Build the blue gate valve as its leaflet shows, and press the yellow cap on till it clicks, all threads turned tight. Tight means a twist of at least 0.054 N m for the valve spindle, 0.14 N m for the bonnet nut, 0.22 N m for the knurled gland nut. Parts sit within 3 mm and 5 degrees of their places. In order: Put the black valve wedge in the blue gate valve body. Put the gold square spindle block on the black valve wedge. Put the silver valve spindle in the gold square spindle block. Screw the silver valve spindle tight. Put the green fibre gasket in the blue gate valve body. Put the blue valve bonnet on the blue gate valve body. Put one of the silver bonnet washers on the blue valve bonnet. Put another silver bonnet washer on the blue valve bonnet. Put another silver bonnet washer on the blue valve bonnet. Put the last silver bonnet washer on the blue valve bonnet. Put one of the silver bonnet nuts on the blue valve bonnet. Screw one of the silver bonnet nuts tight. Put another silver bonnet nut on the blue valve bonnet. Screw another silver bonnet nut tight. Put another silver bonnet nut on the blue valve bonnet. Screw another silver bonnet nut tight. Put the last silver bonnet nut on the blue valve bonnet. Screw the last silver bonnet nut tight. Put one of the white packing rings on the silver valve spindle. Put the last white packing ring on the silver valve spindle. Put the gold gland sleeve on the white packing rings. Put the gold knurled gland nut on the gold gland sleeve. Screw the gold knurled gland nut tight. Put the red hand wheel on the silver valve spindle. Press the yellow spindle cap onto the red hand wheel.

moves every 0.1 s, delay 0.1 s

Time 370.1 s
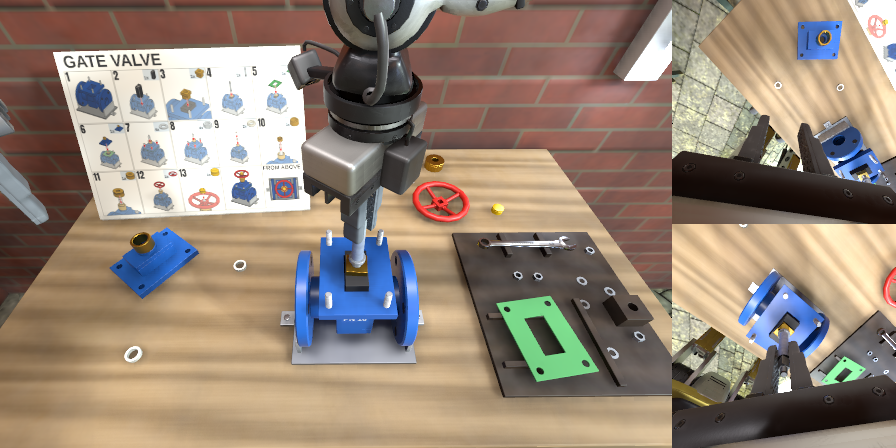C549 R508568306500600500568500573013e576491294 L431555295500600501576500565037e376516251 E500549

R500500500500555500500e492484490
R500500500500556500500
R500500500500556500500
R500500500500555500500
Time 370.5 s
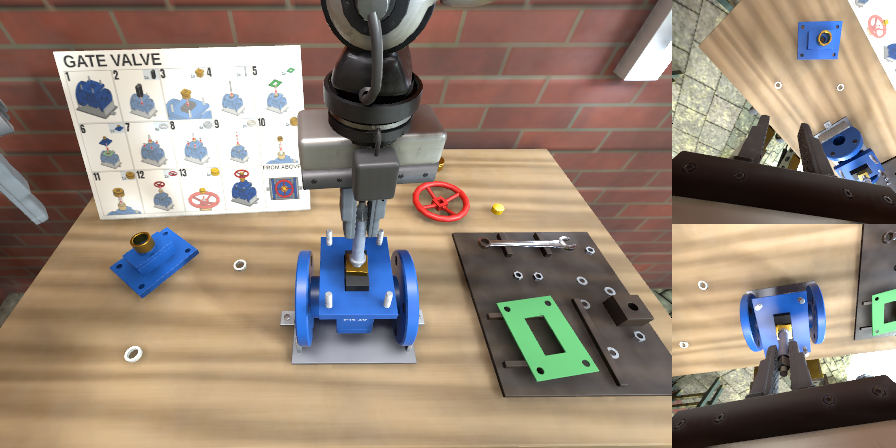C549 R508568306500600500600500500013e572484290 L431554295500600501576500565037e376516251 E500549

R500500500500555500500e486482487
R500500500500555500500
R500500500500555500500
R500500500500556500500
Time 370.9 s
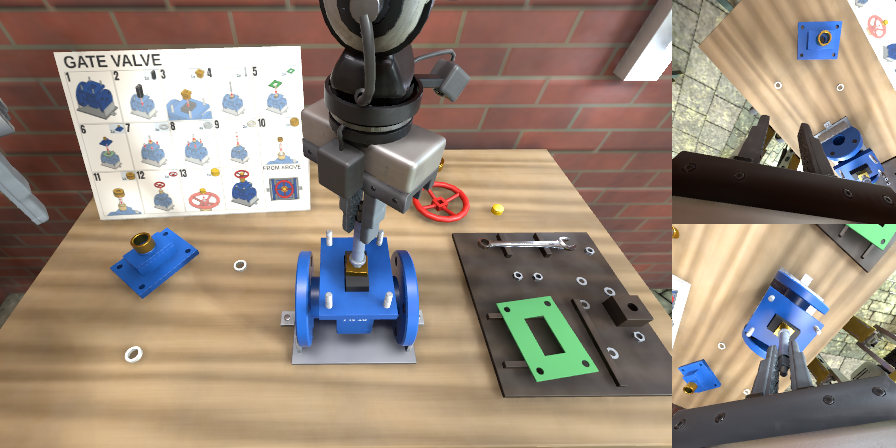C549 R508568306500600500568500427013e567477285 L431555295500600501576500565037e376516251 E500549

R500500500500543500500
R500500500500521500500
hold
hold
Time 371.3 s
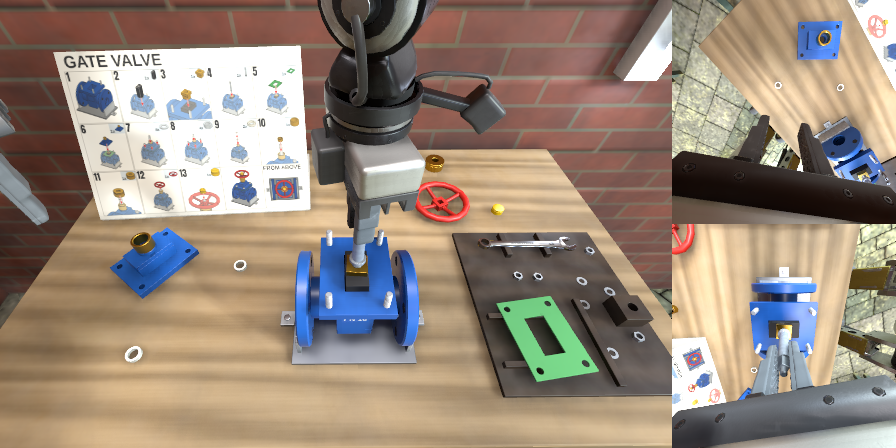C549 R508568306500600500524500403013e561472280 L431555295500600501576500565037e376516251 E500549

R500500500500500500510
hold
hold
hold
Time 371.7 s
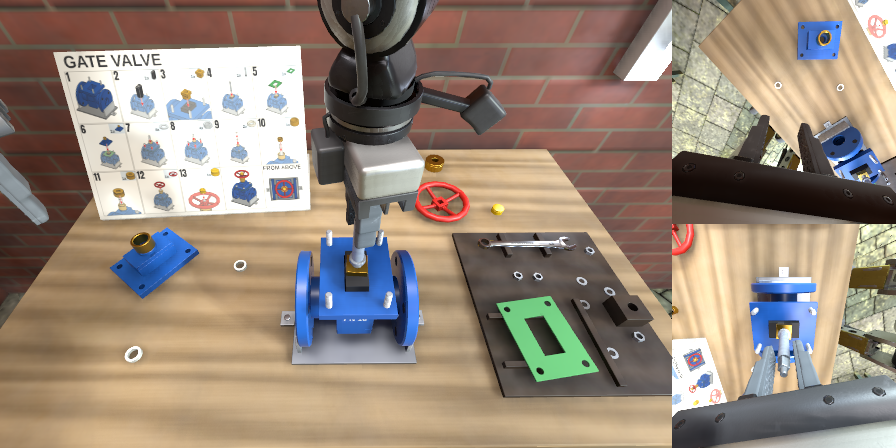C549 R508568306500600500524500403023e561472280 L431555295500600501576500565037e376516251 E500549

R500500500500496500500
R500500500500478500500
R500500500500458500500
R500500501500448500500
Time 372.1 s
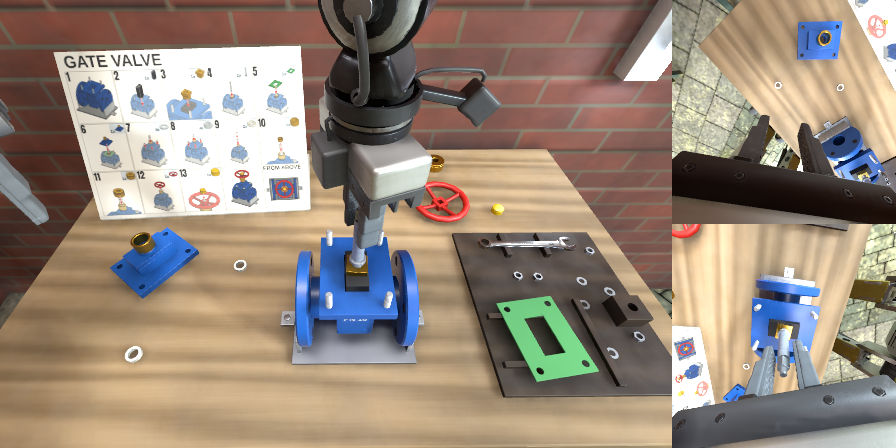C549 R508568306500600500545500411023e563473281 L431555295500600501576500565037e376516251 E500549

R500500501500447500500
R499500500501447500500
R499500500501447500500
R500500499500447500500e510514510
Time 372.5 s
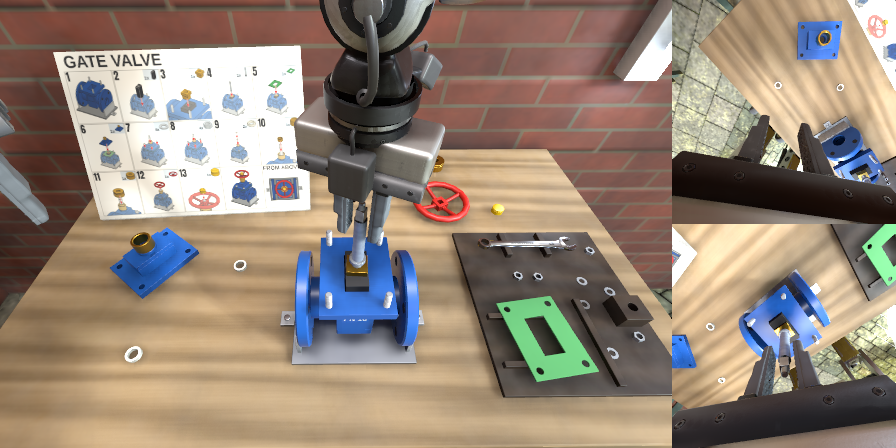C549 R508568306500600501595501469023e569480287 L431555295500600501576500565037e376516250 E500549

R500500500500447500500
R500500500500447500500
R500500500500447500500
R500500500500447500500
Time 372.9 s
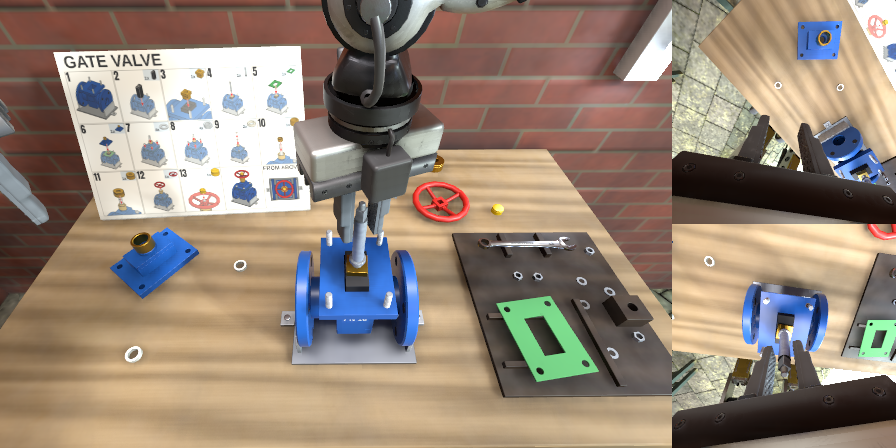C549 R508568306500600500589500546023e574487292 L431555295500600501576500565037e376516251 E500549

R500500500500447500500e506512506
R500500500500447500500
R500500500500447500500
R500500500500447500500
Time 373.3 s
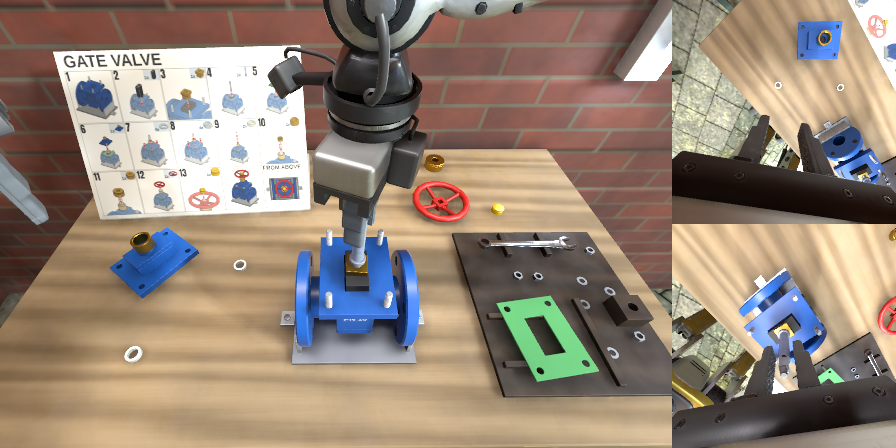C549 R508568306500600500539500592023e576493295 L431555295500600501576500565037e376516251 E500549

R500500500501447500500e504512505
R500500500501447500500
R500500500500447500500
R500501500500447500500e503511505
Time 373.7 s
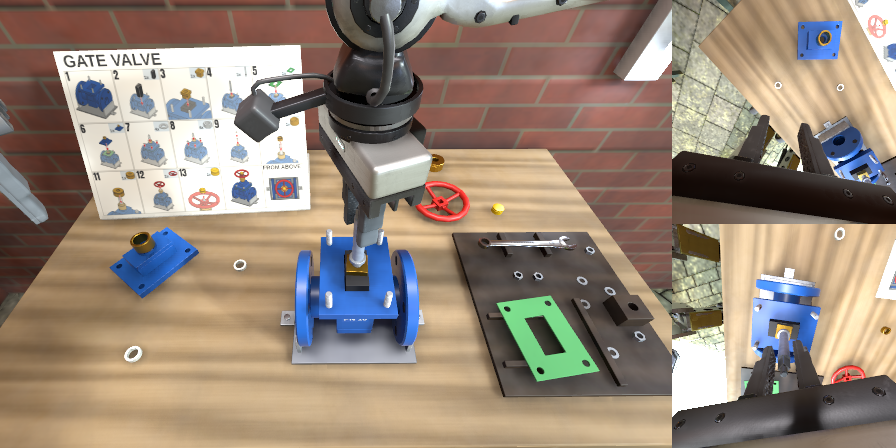C549 R508568306500600501453499588023e578499298 L431554295500600501576500565037e376516251 E500549

R500501500500447500500
R500500500500446500500
R500500500500447500500e501510503
R500500500500447500500
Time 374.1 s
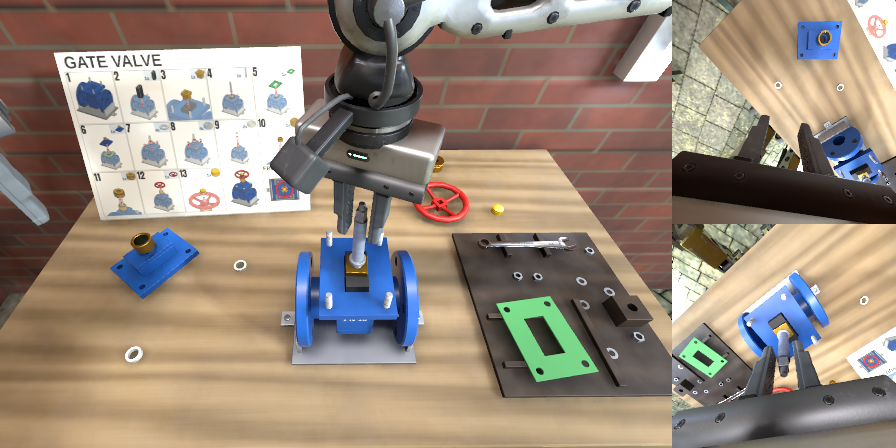C549 R508568306499600500404499529023e580505300 L431555295500600501576500565037e376516251 E500549

R500500500500447500500
R500500500501447500500
R500500500501450500500e500506502
R500500500500468499500
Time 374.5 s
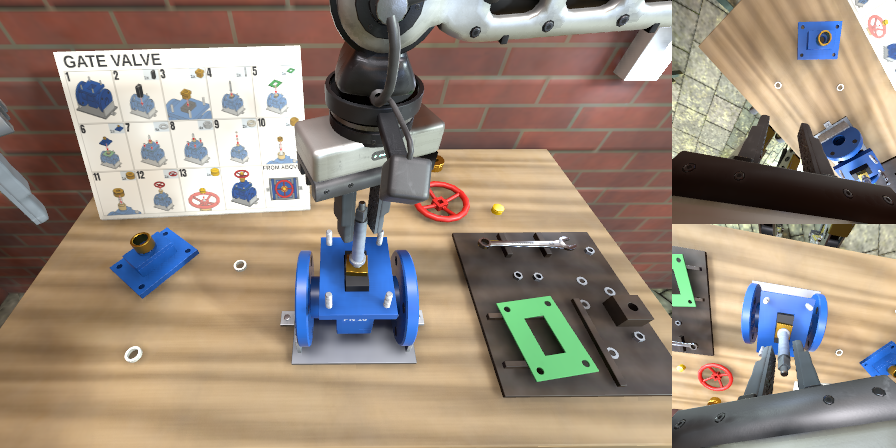C549 R508568306499600500412499453023e580509301 L431555295500600501576500565037e376516250 E500549

hold
hold
R500500499500500500484
hold
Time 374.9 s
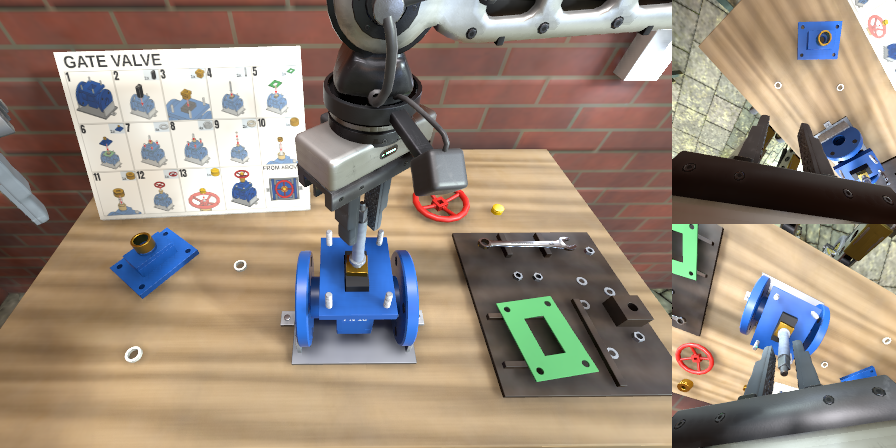C549 R508568307500600500422500437023e580510302 L431555295500600501576500565037e376516251 E500549

hold
hold
R500500500500504500500
R500500500500523500500
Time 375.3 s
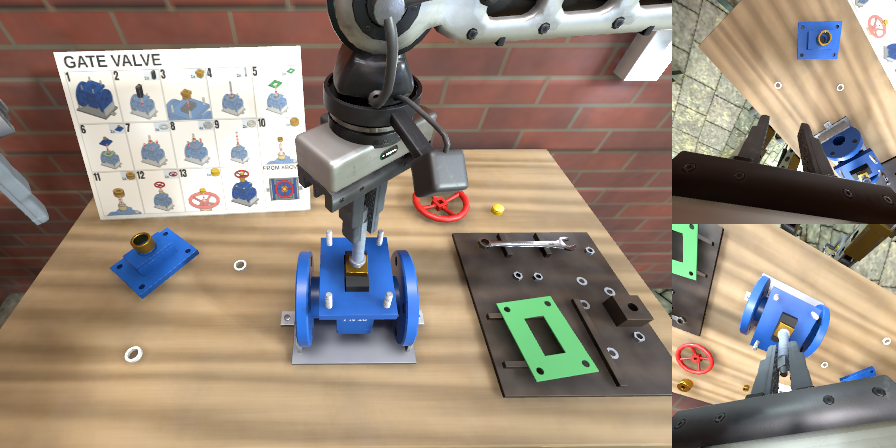C549 R508568306500600500422500437013e580509302 L431555295500600501576500565037e376516251 E500549

R500500500500544500500
R500500500500553501500e498491497
R500500500500555501500
R500500500500555500500e499488496
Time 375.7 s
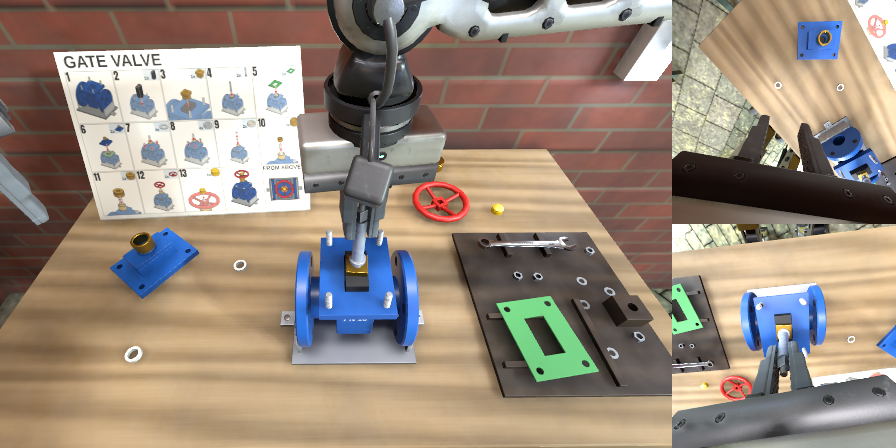C549 R508568306500600500401500485013e580507301 L431555295500600501576500565037e376516251 E500549

R499500500500556500500
R499500500500556500500
R500500500500555501500e499488495
R500500500500555501500
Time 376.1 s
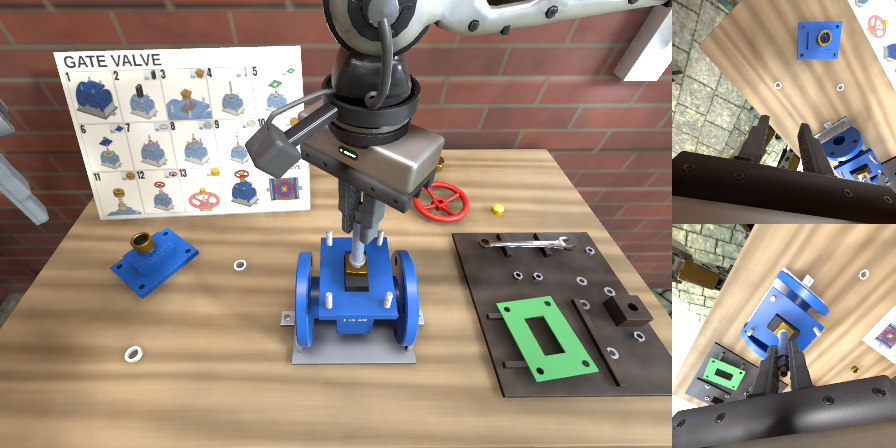C549 R508568306500600500422500563013e579502299 L431555295500600501576500565037e376516251 E500549

R500500500500556501500
R499500500500556501500e497487494
R499500500500555500500
R499500500500555500500
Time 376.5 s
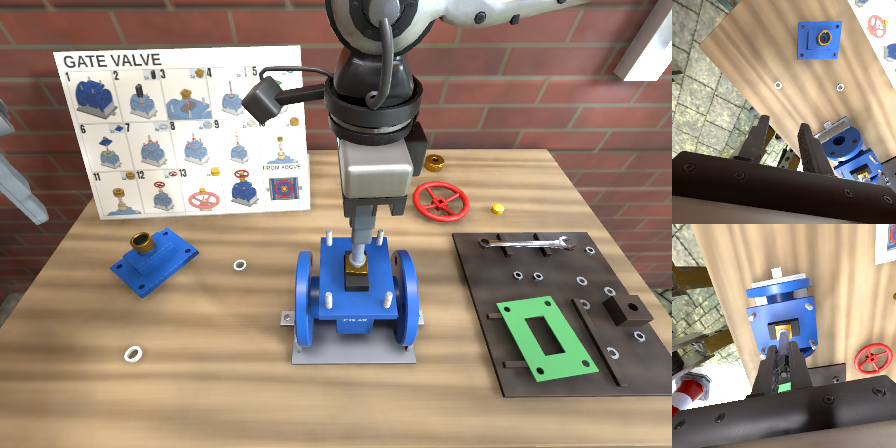C549 R508568306500600500503500600013e578497297 L431555295500600501576500565037e376516251 E500549

R500500500500556501500e496485493
R500500500500556501500
R500500500500555500500
R499500500500555500500e492484491
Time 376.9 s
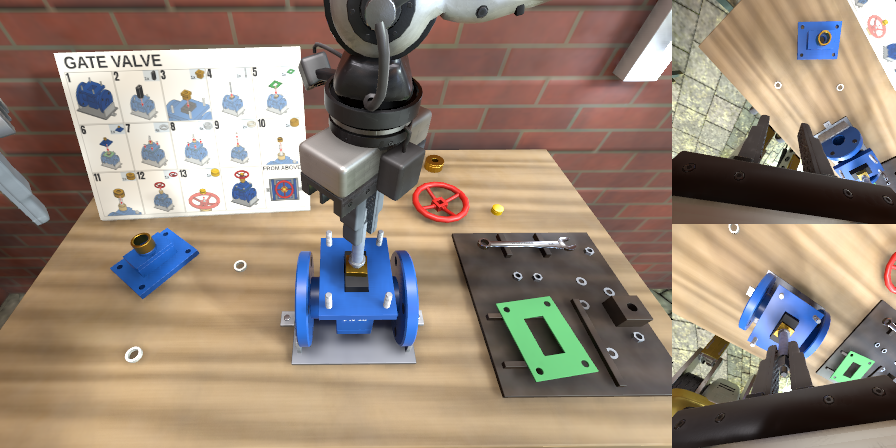C549 R508569306500600500576500565013e576491294 L431555295500600501576500565037e376516251 E500549

R500500500500556500500
R500500500500556500500
R500500501500555501500
R500500500500555500500e488483487
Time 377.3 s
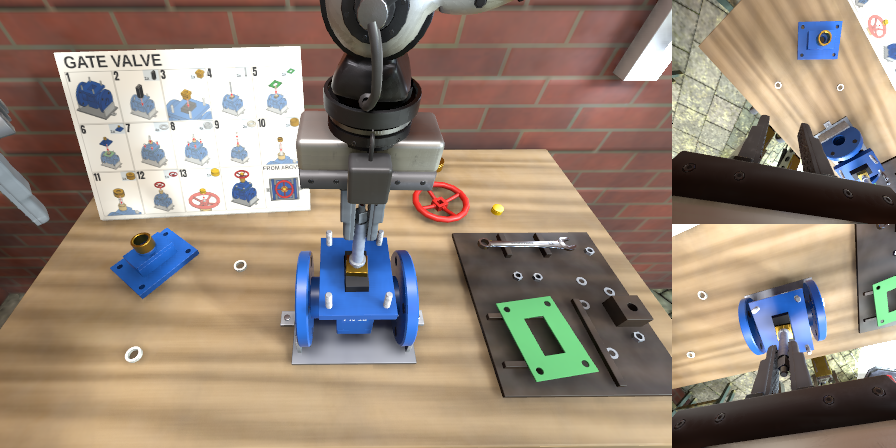C549 R508569306500600500599500489013e572484290 L431555295500600500576500565037e376516251 E500549

R500500500500552500500
R500500500500533500500
hold
R500500501500502500500
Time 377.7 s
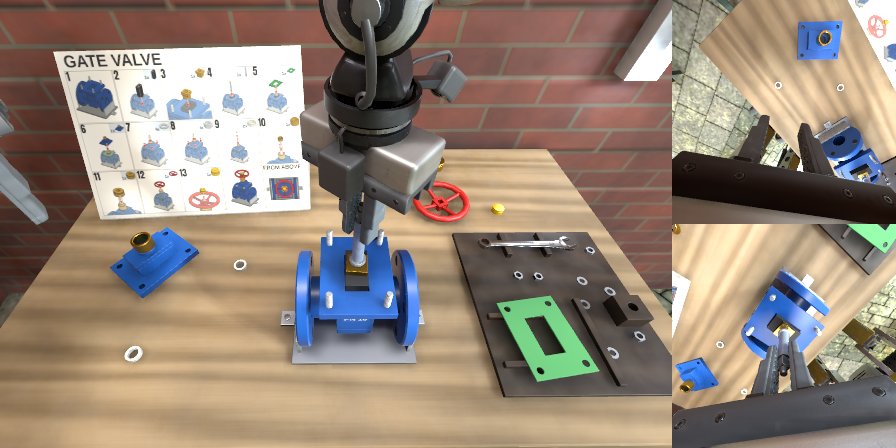C549 R508569306500600500577500436013e568478286 L431555295500600501576500565037e376516251 E500549

hold
hold
R500500500500496500500
R500500500500492500500
R500500500500493500500
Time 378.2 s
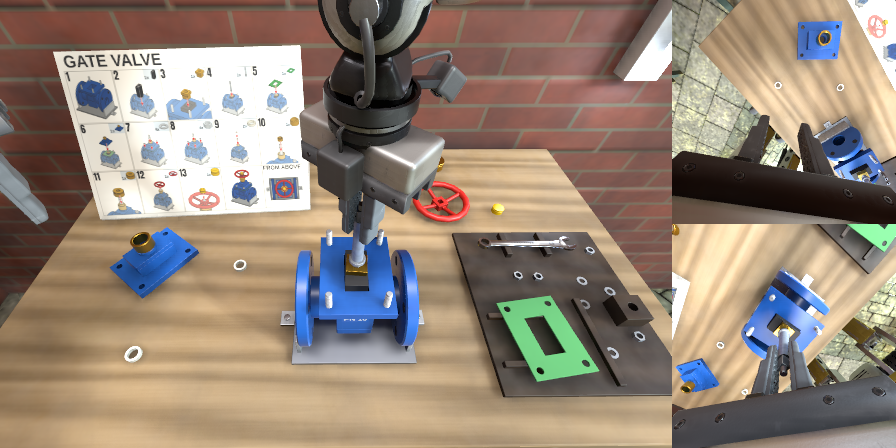C549 R508569306500600500577500437013e568478286 L431554295500600501576500565037e376516251 E500549

hold
hold
R500500500500500500512
hold
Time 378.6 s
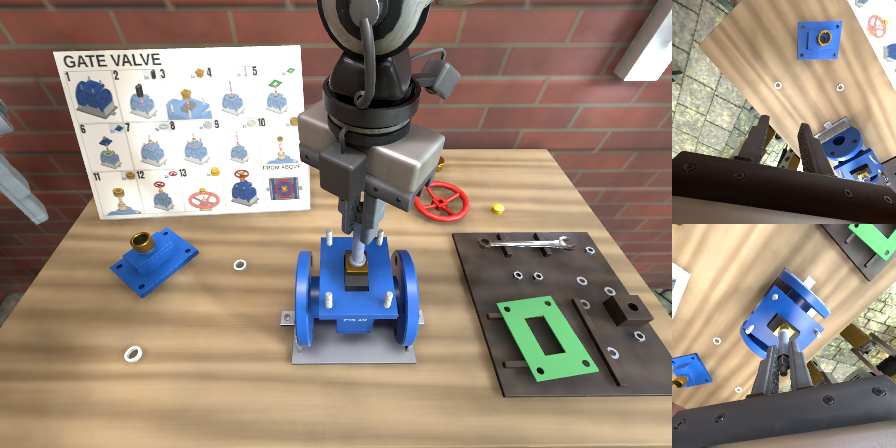C549 R508569306500600500581500441013e568479287 L431555295500600501576500565037e376516251 E500549

hold
hold
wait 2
R500488500
R500474500500499500500
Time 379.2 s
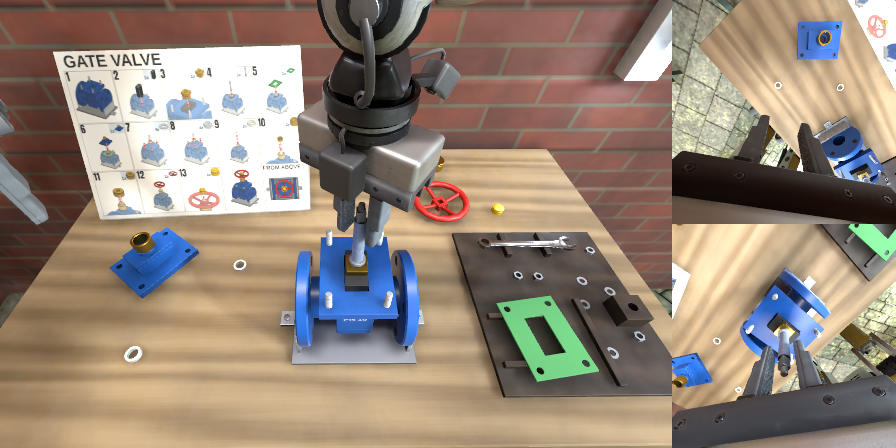C549 R508569306500600500581500441025e568479287 L431555295500600501576500565037e376516251 E500549

R500458500501496501500
R501447500501494500540
R503441499500492500540
R507444498499491500540
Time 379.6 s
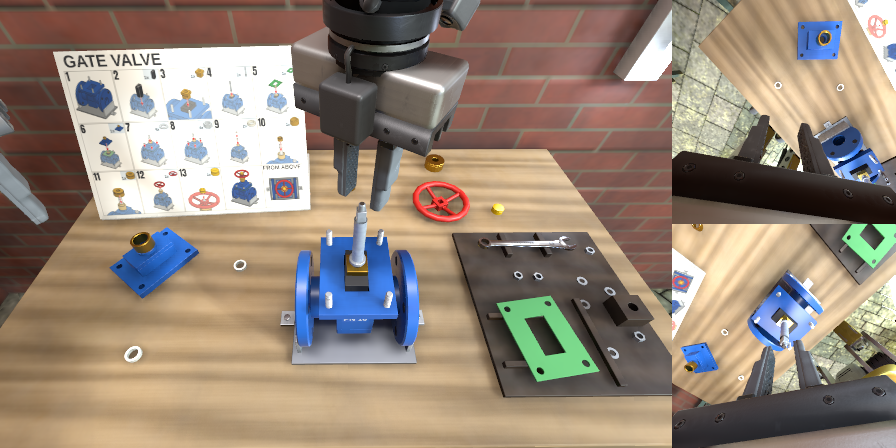C549 R508552306499600501584501446027e572475281 L431555295500600501576500565037e376516251 E500549

R523464494500490500540e523495484
R538488490500489499537
R544515489500488499500
R541535490500488500500
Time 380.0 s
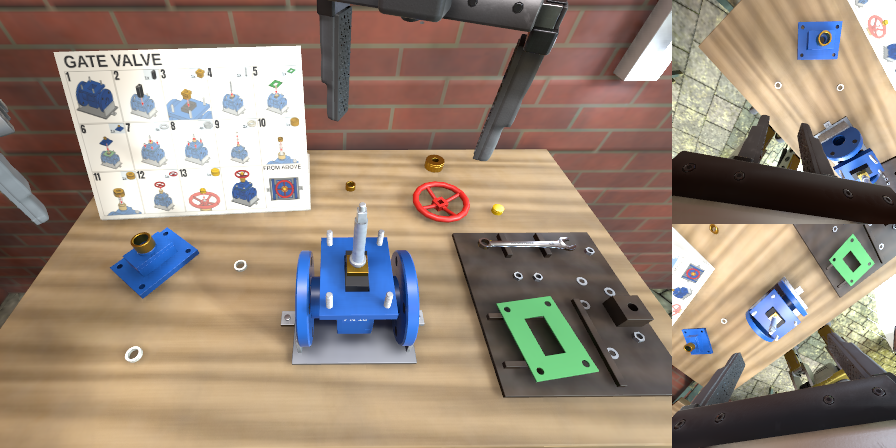C549 R517536304500600501591501459104e583474275 L431555295500600501576500565037e376516251 E500549

R538545491500488500500
R538547491500487500500
R538547490500487499500e533525493
R538546490500488499500e532528492
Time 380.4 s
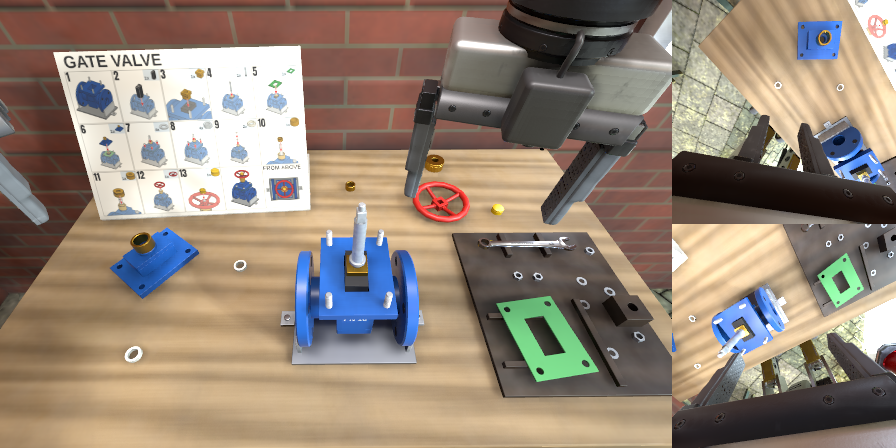C549 R534554300499600501597501476104e600484273 L431555295500600501576500565037e376516250 E500549

R537546490500488500500e538544494
R537546491500488500500e540555492
R537546491501488500500e538559483
R537545491501489500500e533559474
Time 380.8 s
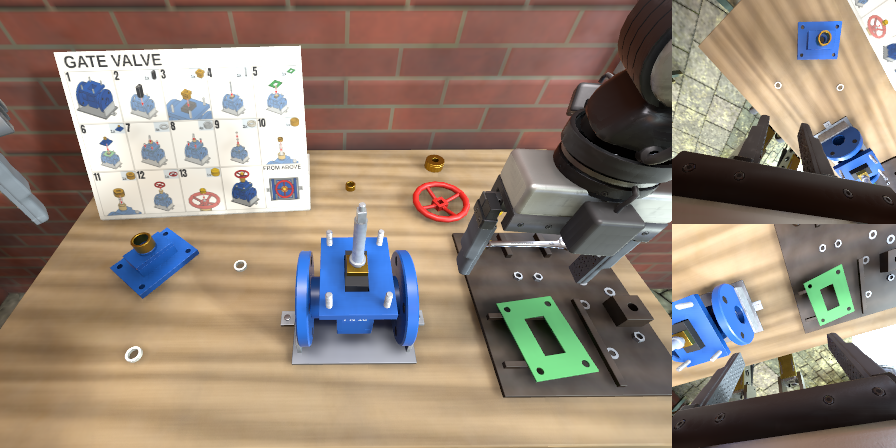C549 R551574296499600500600501495104e616502270 L431555295500600501576500565037e376516250 E500549

R538546491501490499500e527553467
R538546491500491499500e521543462
R536544491500493499500e516534462
R534541492501495500500e510525463
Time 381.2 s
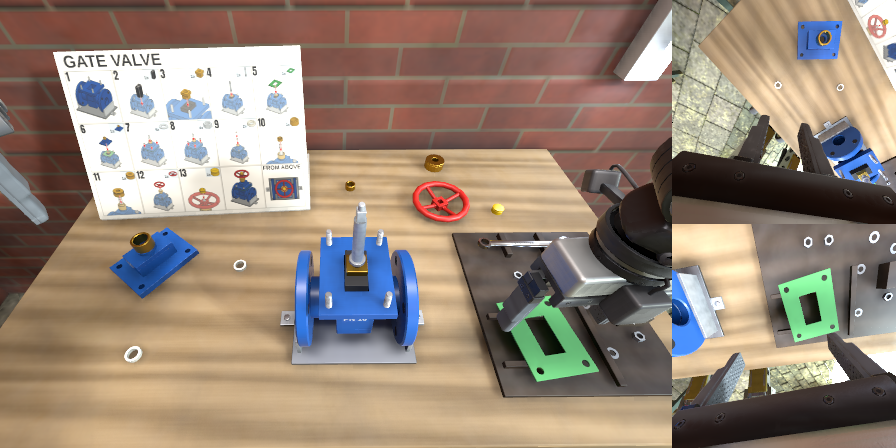C549 R567594292499600501599501511104e628524256 L431554295500600501576500565037e376516250 E500549

R527532494501497500500e506514472
R518521495
R509510498500500499500
hold
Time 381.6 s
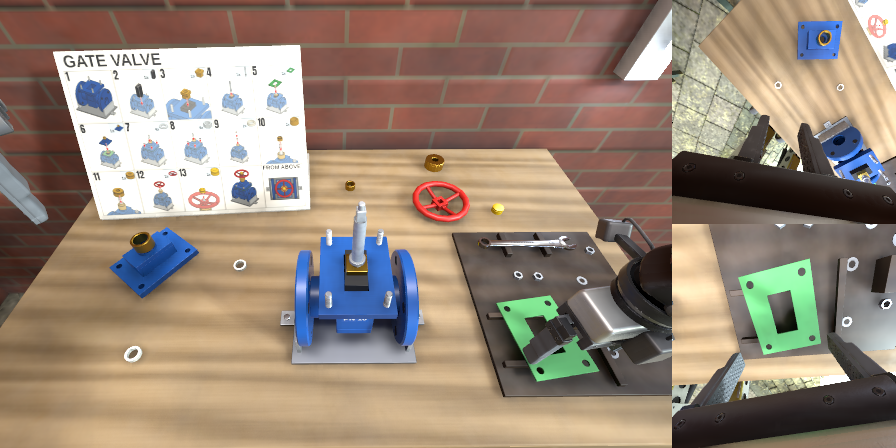C549 R578607289499600502599501516104e632531244 L431554295500600501576500565037e376516251 E500549

hold
R499500500
R499501500
R500505501
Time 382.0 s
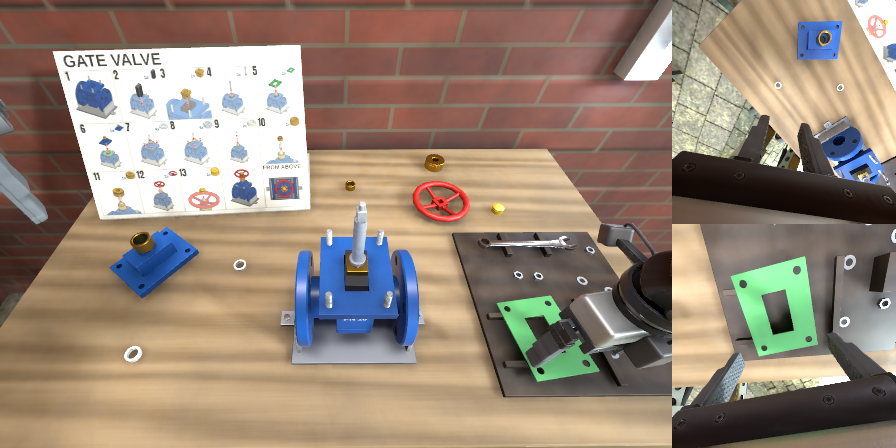C549 R579609289500600501599500516104e632531243 L431554295500600501576500565037e376515251 E500549

R501510502499500500500
R501513502
R500514502
R500513501
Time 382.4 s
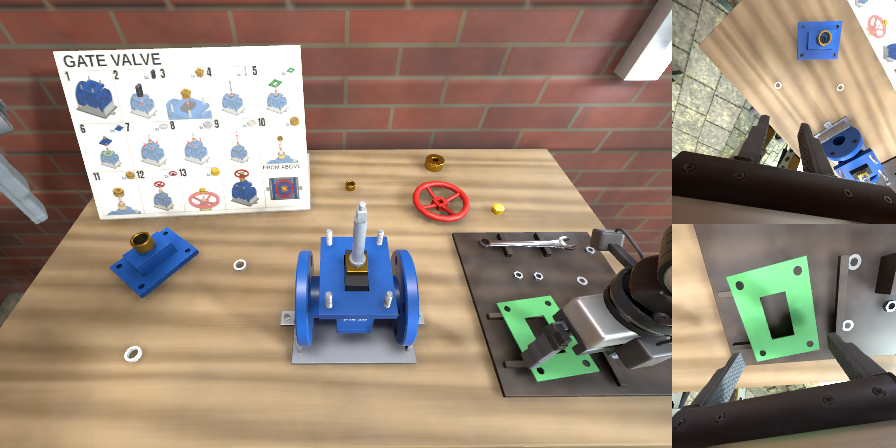C549 R579612290500600500599500515104e631531246 L431554295500600501576500565037e376515251 E500549

R500510500
R500507500
R500504500
hold
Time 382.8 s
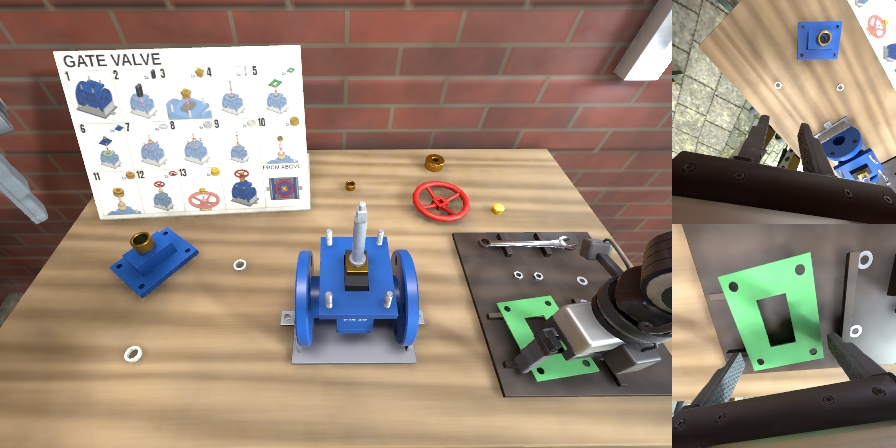C549 R579617290500600500599500516104e631532249 L431554295500600501576500565037e376515251 E500549

hold
R500500500500501500484
hold
hold
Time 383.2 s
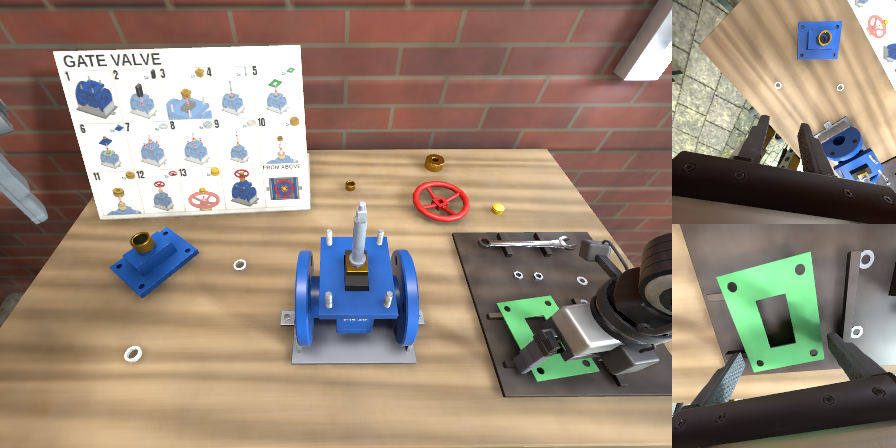C549 R579617290500600501599500515095e631532249 L431554295500600501576500565037e376515251 E500549

hold
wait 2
R499489500
R497476501
R488463506
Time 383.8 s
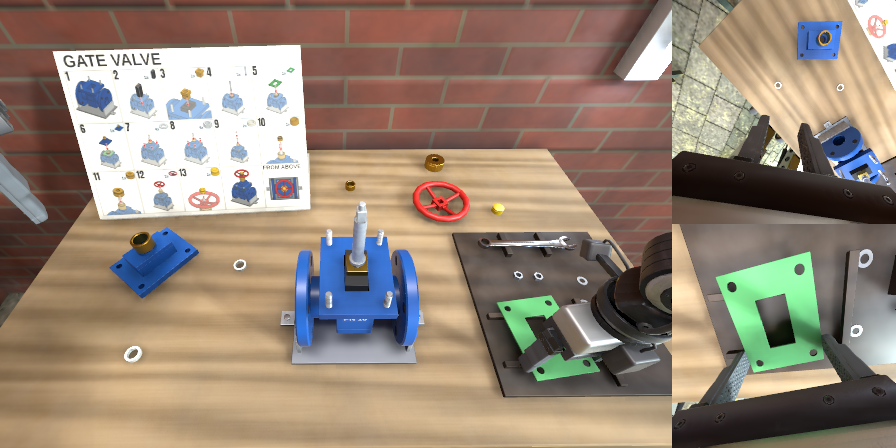C549 R579617290500600500599500515091e631532248 L431554295500600501576500565037e376515251 E500549

R477455510500501500500
R469453513499502500500
R465455515499502500500e489485539
R464457516500502500500e483481542
